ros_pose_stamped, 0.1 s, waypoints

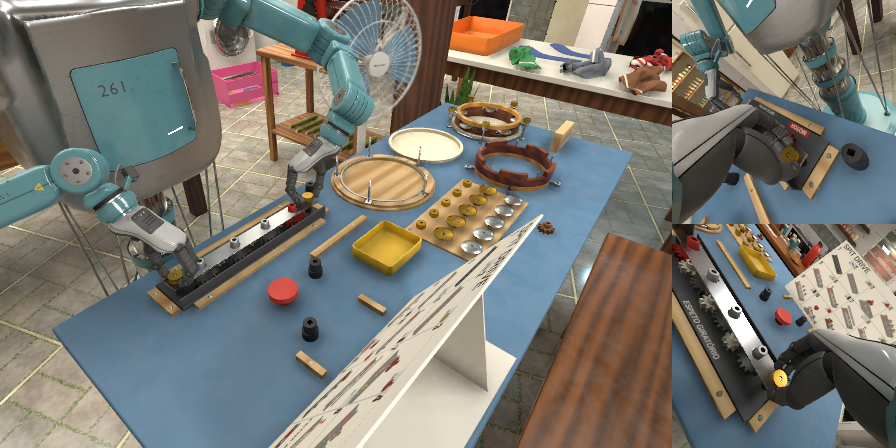R 340 -122 54, 0 -1 -100, 94 35 0, 26, tips 14 26 124, 24 66 126, 6 67 125. L 344 217 55, 0 1 -100, 35 94 1, 25, tips 14 -27 124, 24 -67 125, 6 -66 125. Base. Camera 883 -347 560, -50 62 -60, 77 63 1
right_pose: {position: {x: 0.3404, y: -0.1220, z: 0.0540}, orientation: {x: 0.569, y: 0.822, z: -0.003, w: 0.002}}
right_gripper: {position: 0.0259}
right_thumb: {thumb_x: 0.0143, thumb_y: 0.0257, thumb_z: 0.1242}
right_index: {index_x: 0.0244, index_y: 0.0663, index_z: 0.1256}
right_middle: {middle_x: 0.0060, middle_y: 0.0669, middle_z: 0.1250}
left_pose: {position: {x: 0.3445, y: 0.2174, z: 0.0546}, orientation: {x: -0.177, y: -0.984, z: -0.004, w: 0.001}}
left_gripper: {position: 0.0247}
left_thumb: {thumb_x: 0.0143, thumb_y: -0.0266, thumb_z: 0.1243}
left_index: {index_x: 0.0238, index_y: -0.0665, index_z: 0.1251}
left_middle: {middle_x: 0.0059, middle_y: -0.0661, middle_z: 0.1247}
base: {forward: 0.0000, left: 0.0000, turn_left: 0.000}

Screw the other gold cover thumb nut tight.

right_pose: {position: {x: 0.3410, y: -0.1229, z: 0.0546}, orientation: {x: 0.322, y: 0.947, z: 0.000, w: 0.000}}
right_gripper: {position: 0.0278}
right_thumb: {thumb_x: 0.0152, thumb_y: 0.0260, thumb_z: 0.1242}
right_index: {index_x: 0.0245, index_y: 0.0667, index_z: 0.1256}
right_middle: {middle_x: 0.0060, middle_y: 0.0677, middle_z: 0.1250}
left_pose: {position: {x: 0.3447, y: 0.2169, z: 0.0549}, orientation: {x: 0.102, y: -0.995, z: 0.000, w: 0.002}}
left_gripper: {position: 0.0260}
left_thumb: {thumb_x: 0.0143, thumb_y: -0.0256, thumb_z: 0.1243}
left_middle: {middle_x: 0.0057, middle_y: -0.0660, middle_z: 0.1247}
base: {forward: 0.0003, left: 0.0001, turn_left: 0.000}
